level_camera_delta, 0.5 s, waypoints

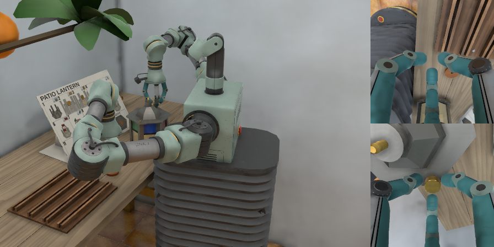R -119 657 1609, 0 100 0, -18 0 98, 30, tips 0 -23 147, 20 12 147, -20 12 147. L -250 695 1184, 0 100 0, -97 0 -22, 19, tips 0 18 146, 15 -9 146, -14 -9 147. Base. Camera 854, 1 43 90, 100 -1 0

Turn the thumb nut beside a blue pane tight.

R500504500500374500476t500509498i492494497m509495497 L500500500500500500501t500500500i500500500m500500500 B500500500
